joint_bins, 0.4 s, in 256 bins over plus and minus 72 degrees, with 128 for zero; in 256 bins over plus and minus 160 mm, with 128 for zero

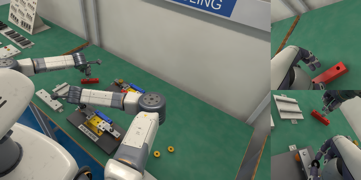R joints 85 2 -100 98 47 -72 82, 476 158 82, -1 0 -100, 91 42 -1, 8, tips 18 30 107, 18 62 108, 6 45 64, -10 42 58, -22 41 52. L joints 80 37 -93 71 49 -66 77, 716 299 56, 0 0 -100, -85 -52 0, 33, tips 15 -23 125, 24 -71 125, 6 -71 125, -10 -40 66, -21 -39 59. Torso joints 665. Base. Camera -2 -305 832, 66 25 -70, 40 -92 4

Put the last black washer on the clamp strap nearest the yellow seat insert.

126 128 127 128 125 129 129 0 128 128 128 128 128 128 128 128 128 128 128 128 128 128 128 124 127 128 126 126 131 130 89 128 128 128 128 128 128 128 128 128 128 128 128 128 128 128 128 128 128 128
